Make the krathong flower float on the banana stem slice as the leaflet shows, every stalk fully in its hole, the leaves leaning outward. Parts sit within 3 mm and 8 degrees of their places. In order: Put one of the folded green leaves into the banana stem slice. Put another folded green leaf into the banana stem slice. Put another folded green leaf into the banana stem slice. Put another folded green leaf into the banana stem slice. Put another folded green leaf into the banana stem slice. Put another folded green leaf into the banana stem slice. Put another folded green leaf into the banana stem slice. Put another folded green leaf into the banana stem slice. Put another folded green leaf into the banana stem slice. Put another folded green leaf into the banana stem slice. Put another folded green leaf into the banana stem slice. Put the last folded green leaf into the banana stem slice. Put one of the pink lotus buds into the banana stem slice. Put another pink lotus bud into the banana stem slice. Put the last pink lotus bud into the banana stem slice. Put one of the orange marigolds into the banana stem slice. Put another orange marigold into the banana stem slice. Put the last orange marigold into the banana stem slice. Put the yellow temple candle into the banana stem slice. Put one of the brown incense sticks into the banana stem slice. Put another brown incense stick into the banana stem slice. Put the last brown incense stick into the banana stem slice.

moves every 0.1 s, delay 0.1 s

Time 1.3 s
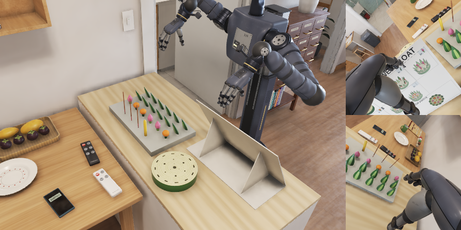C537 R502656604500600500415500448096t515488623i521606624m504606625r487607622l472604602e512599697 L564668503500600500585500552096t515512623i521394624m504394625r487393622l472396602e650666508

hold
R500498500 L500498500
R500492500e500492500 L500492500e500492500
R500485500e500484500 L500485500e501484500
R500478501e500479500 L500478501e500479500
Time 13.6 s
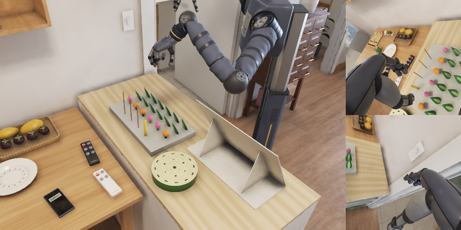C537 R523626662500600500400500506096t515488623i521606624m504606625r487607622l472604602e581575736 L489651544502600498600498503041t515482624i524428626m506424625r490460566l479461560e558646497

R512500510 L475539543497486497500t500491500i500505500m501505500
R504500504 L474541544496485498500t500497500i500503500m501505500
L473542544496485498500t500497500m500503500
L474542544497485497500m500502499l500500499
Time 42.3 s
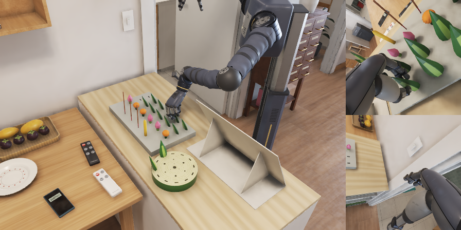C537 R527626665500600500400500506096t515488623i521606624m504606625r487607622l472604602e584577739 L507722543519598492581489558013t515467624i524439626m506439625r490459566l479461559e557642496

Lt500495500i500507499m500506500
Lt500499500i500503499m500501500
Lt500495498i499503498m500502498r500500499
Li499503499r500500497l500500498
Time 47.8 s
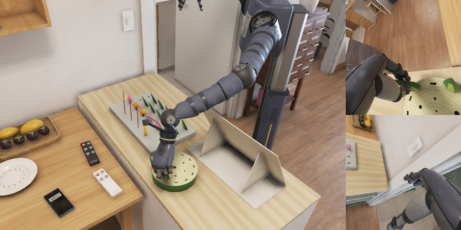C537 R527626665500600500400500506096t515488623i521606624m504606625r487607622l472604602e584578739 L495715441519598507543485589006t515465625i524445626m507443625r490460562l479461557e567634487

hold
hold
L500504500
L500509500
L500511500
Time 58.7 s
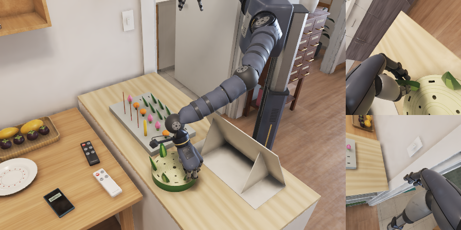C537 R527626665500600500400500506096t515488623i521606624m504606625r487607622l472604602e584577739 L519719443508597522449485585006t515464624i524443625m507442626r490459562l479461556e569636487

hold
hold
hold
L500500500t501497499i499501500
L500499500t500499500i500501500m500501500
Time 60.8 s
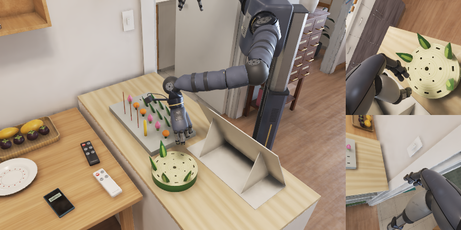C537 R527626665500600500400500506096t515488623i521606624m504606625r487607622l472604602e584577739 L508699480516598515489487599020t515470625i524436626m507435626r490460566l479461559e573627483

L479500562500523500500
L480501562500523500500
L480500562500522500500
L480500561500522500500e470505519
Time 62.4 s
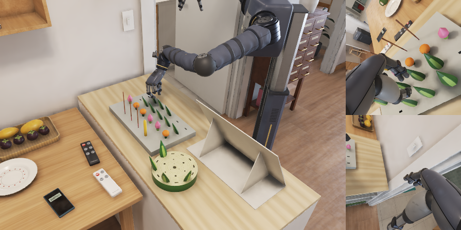C537 R527626665500600500400500506096t515488623i521606624m504606625r487607622l472604602e584577739 L482708568519598492580489559020t515470625i524436626m507435626r490460566l479461559e535640520

L500500500500501501500
hold
L500500500500500500500
L501501500t500499500i500501500m500501500
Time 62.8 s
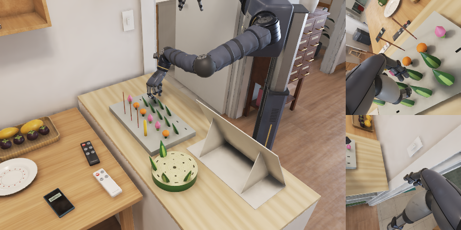C537 R527626665500600500400500506096t515488623i521606624m504606625r487607622l472604602e584577739 L482709568518598492581490558020t515470625i524436626m507435626r490460566l479461559e535640520

L503507501t501493498i499504499m499504499r500500499
L505514502t500497500i500503500m500503500r499500500
L507520504t501492498i499504499m500504499r500500499l500500499
L507521505t500501501i500501500m500501500r500500501l500501500
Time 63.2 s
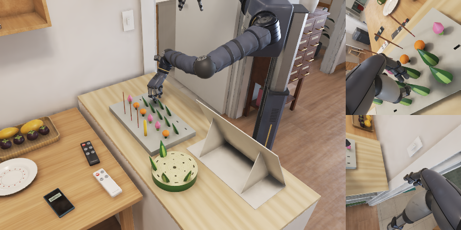C537 R527626665500600500400500506096t515488623i521606624m504606625r487607622l472604602e584577739 L484714569519598492580490559012t515466624i524439625m506439625r490460566l479461559e536643521

L506519504
L505516503l500500501e500505504
L504511502i500499500
L502507501
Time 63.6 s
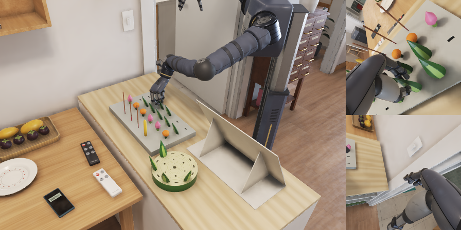C537 R527626665500600500400500506096t515488623i521606624m504606625r487607622l472604602e584577739 L486721571518598492580490559012t515467625i523439625m506440625r490460567l479461560e536646523

hold
hold
hold
Lt500494500i500504500m500504500
hold
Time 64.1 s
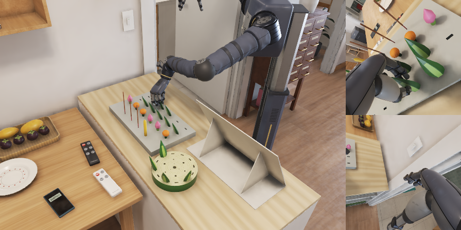C537 R527626665500600500400500506096t515488623i521606624m504606625r487607622l472604602e584577739 L486722571518598492580490559013t515467625i523439625m506440625r490460567l479461560e536646523

L500500500i500504500m500505500
Lt500500499i500504500m500499500
L500499500t500495498i500501500m500502499r500500499l500500499
L500497500t500494498r500500497l500500498
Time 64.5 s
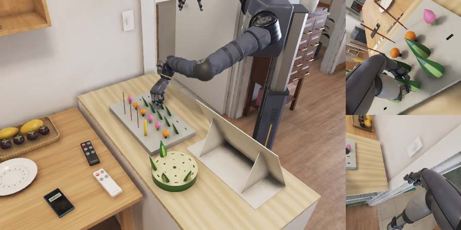C537 R527626665500600500400500506096t515488623i521606624m504606625r487607622l472604602e584577739 L486722571518598492580490559008t515465625i524443626m506441626r490460567l479461560e536646523

L500493500l501500497
L501491500r500500497
L501487500r500499498l500499498
L500483500
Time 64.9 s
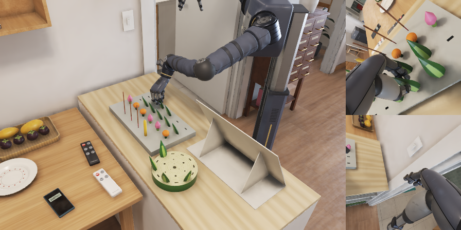C537 R527626665500600500400500506096t515488623i521606624m504606625r487607622l472604602e584577739 L486719571518598492580490559007t516463624i524441626m506442626r490460563l479461557e536645522

L500475499
L500467496500501499500
L499465487500507499500e504477480
L499471471500517500500
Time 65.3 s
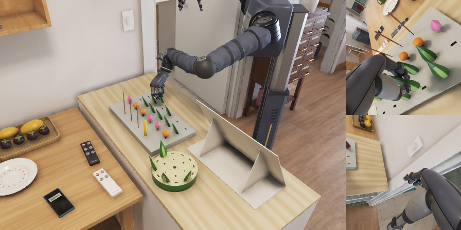C537 R527626665500600500400500506096t515488623i521606624m504606625r487607622l472604602e584577739 L486707570519598492581489557007t516463624i524441626m506442626r490459562l478460556e536638517

L499479462500525500500
L500487461501529499500t500496499i499502499r500500499
L500492463501531499500
L500495464500532499500
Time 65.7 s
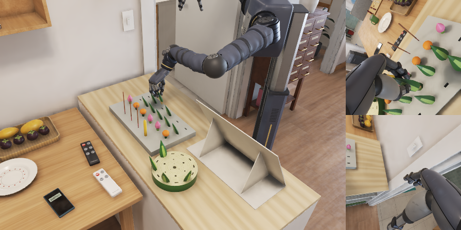C537 R527626665500600500400500506096t515488623i521606624m504606625r487607622l472604602e584577739 L486699554515598486597488523007t516463624i523442625m506442626r490459562l478460556e549631499

L500496465500532500500
L501496465500532500500
L502496464500532499500
L503497463500532499500
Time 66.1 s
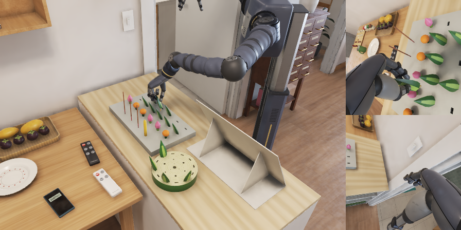C537 R527626665500600500400500506096t515488623i521606624m504606625r487607622l472604602e584577739 L486697539508598480596488477007t516463625i523442625m506442626r490459562l478460556e564626488

L504497463500532499500
L506497464500532500500
L508497466500531500500
L510497467500531499500
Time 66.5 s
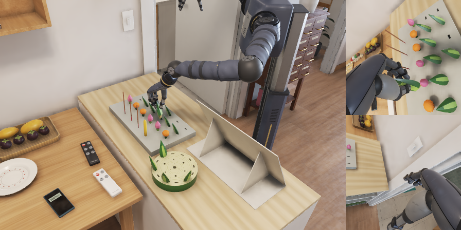C537 R527626665500600500400500506096t515488623i521606624m504606625r487607622l472604602e584577739 L488696523499598479575487436007t516463625i523442625m506442625r490459562l478460556e574623482

L512496467500531499500
L514496467500532500500
L518496468500533500500
L521496470500533500500e506495497
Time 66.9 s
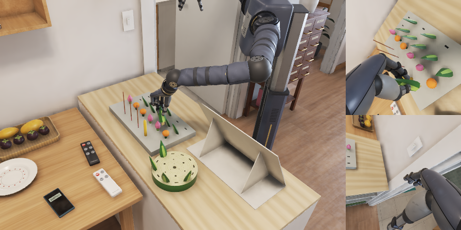C537 R527626665500600500400500506096t515488623i521606624m504606625r487607622l472604602e584577739 L493694509490598481539486409007t516463625i523442625m506442625r490459562l478460556e579623480

L523496471500532500500
L524496473499532500500
L526499473499533499500
L527501471499533499500
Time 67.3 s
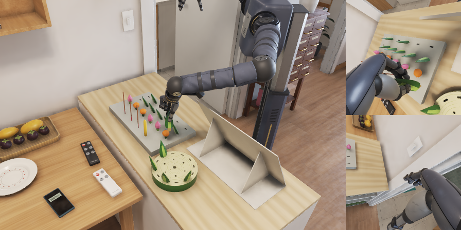C537 R527626665500600500400500506096t515488623i521606624m504606625r487607622l472604602e584578739 L503693498481597488493486401007t516463625i523442625m506442625r490459562l478460556e581622480

L528506471499530499500
L527517472499523499500
L522527477499516499500
L512533488
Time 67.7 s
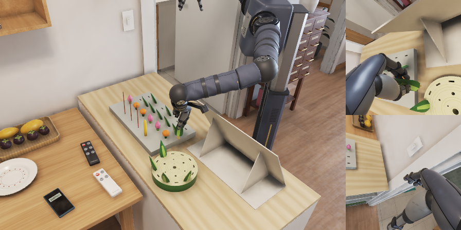C537 R527626665500600500400500506096t515488623i521606624m504606625r487607622l472604602e584578739 L514697486478597495456486411007t516463625i523442625m506442625r490459562l478460556e582623479

L503533497
L500527501
L500519501
L501509500
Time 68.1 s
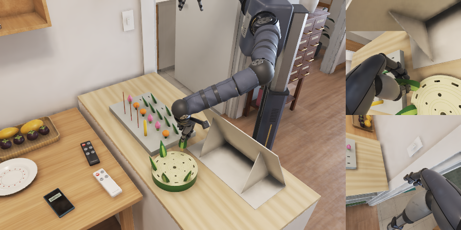C537 R527626665500600500400500506096t515488623i521606624m504606625r487607622l472604602e584578739 L516710484479598496453486413007t516463625i523442625m506442625r490459562l478460556e579626481

L501502500
L501500500500501501500
hold
L500500501500500500500
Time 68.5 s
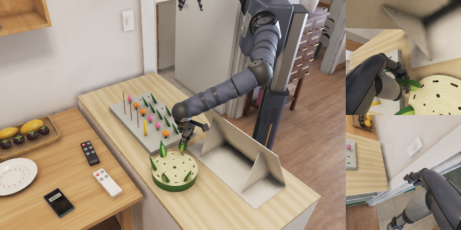C537 R527626665500600500400500506096t515488623i521606624m504606625r487607622l472604602e584578739 L516711484478597495452485413007t516463625i523442625m506442625r490459562l478460556e579626481

L500500500500501499500
L500503498501504498500
L500504497502505497500
L500504499
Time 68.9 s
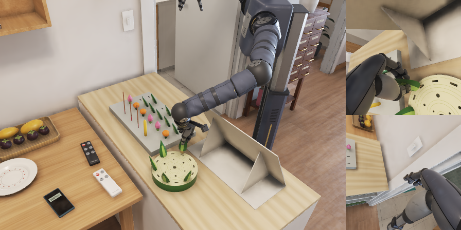C537 R527626665500600500400500506096t515488623i521606624m504606625r487607622l472604602e584578739 L516712484480598497449487415007t516463625i523442625m506442625r490459562l478460556e577628482

L500503500
L500502500
L500502501
L500502501
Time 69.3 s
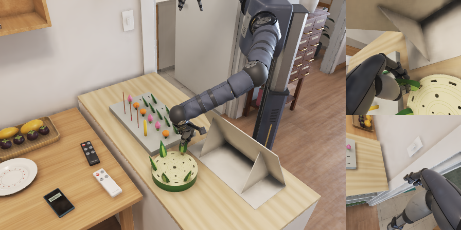C537 R527626665500600500400500506096t515488623i521606624m504606625r487607622l472604602e584578739 L516713483481598498448488416007t516463625i523442625m506442625r490459562l478460556e576628482

L500503501
L500504500
L500503499
hold
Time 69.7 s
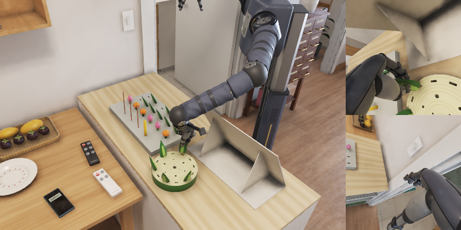C537 R527626665500600500400500506096t515488623i521606624m504606625r487607622l472604602e584578739 L516715484481598498448488416007t516463625i523442625m506442626r490459562l478460556e575629482

hold
L500500501
hold
L500502500
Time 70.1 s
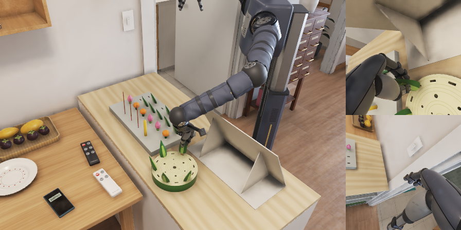C537 R527626665500600500400500506096t515488623i521606624m504606625r487607622l472604602e584578739 L516715484481598498448488416007t516463625i523442625m506442626r490459562l478460556e575629482

L500506500
L500510500
L500510500
L500508500
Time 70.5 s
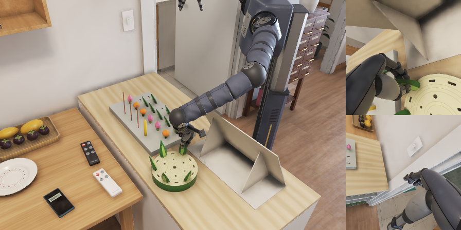C537 R527626665500600500400500506096t515488623i521606624m504606625r487607622l472604602e584578739 L516718484481598498448488416007t516463625i523442625m506442626r490459562l478460556e574631483

hold
hold
L500501500
hold
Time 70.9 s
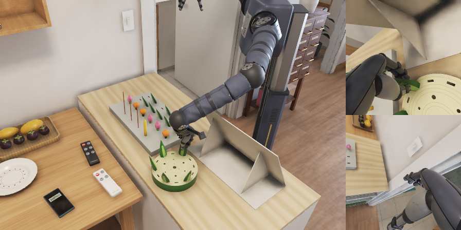C537 R527626665500600500400500506096t515488623i521606624m504606625r487607622l472604602e584578739 L516719484481598498448488416007t515464624i523442625m506442625r490459562l478460556e574631483

Lt500498499
L500500500t500499500i500501500m500501500
L500499500t500501500i500499500m500499500
L500498500t500502500i500497500m500497500
L500495500t500504500i500496500m500496500
L501490502t500506500i500494500m500494500r500500501l500500501e503491498
L502485504i500497500m500496500r500500502l500500502
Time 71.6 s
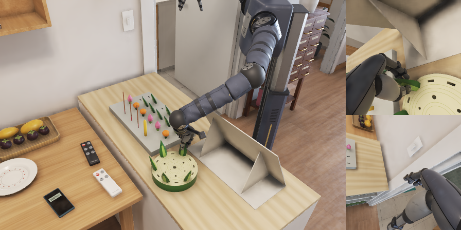C537 R527626665500600500400500506096t515488623i521606624m504606625r487607622l472604602e584577739 L516718484481598498448488416013t515467625i523438625m506439626r490459562l478460556e575629483

L502480506
L501476507500499500500r500500502
L496469507500495500500r500500502l500500501
L489468507500488500500
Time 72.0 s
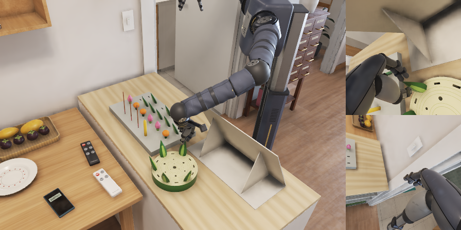C537 R527626665500600500400500506096t515488623i521606624m504606625r487607622l472604602e584577739 L516709486481598498449488415020t515470625i523436625m506435626r490459564l478460558e579625481

L481477504500478500500r500500502
L475487501501471500500l501501501
L474493500501468500500
L475496499500468500500
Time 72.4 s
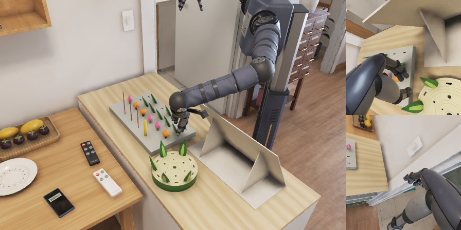C537 R527626665500600500400500506096t515488623i521606624m504606625r487607622l472604602e584577739 L508700487483598492481489403020t515471625i523436625m506435626r490459566l479461559e580624480

L476498499500468500500
L476499499500468501500
L476499498500468501500
L476500499500468501500
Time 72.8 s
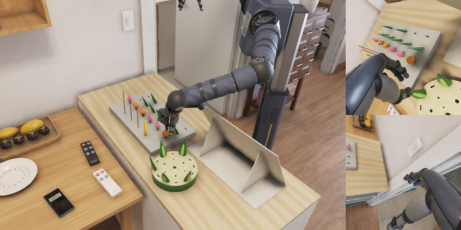C537 R527626665500600500400500506096t515488623i521606624m504606625r487607622l472604602e584577739 L497699487489598485528489405020t515471625i523436625m506435626r490459566l479461559e579624481

L476500501500468501500e496496500
L479501506499468501500
L487500514499468501500
L497501520499469500500
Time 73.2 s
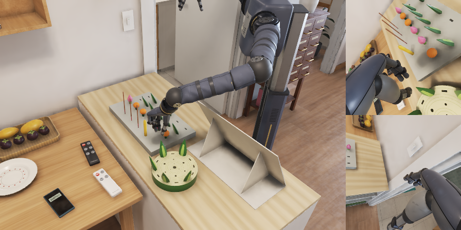C537 R527626665500600500400500506096t515488623i521606624m504606625r487607622l472604602e584577739 L488699488497598481568488428020t515471625i523436625m506435626r490459566l479461559e579622481

L504500521499471501500
L507500520500472501500
L508500520500471501500
L508501519500470500500
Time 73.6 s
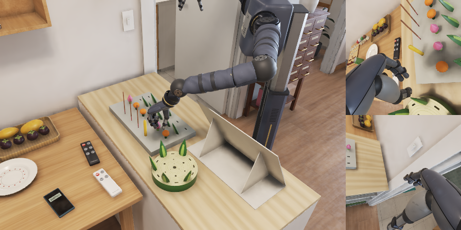C537 R527626665500600500400500506096t515488623i521606624m504606625r487607622l472604602e584577739 L490700496504598480592488463020t515471625i523436625m506435626r490459566l479461559e582621479

L509502520500469500500
L509502521500468500500
L509503521499468501500
L510504520499468501500
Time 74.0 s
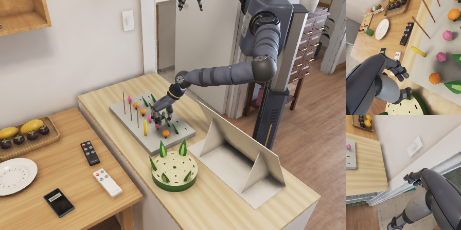C537 R527626665500600500400500506096t515488623i521606624m504606625r487607622l472604602e584577739 L494700505512598484599489508020t515471625i523436625m506435626r490459566l479461559e579622480

L511507521500468500500
L512510522500468500500e475505510
L512516520500476500500
L511519516500485500500
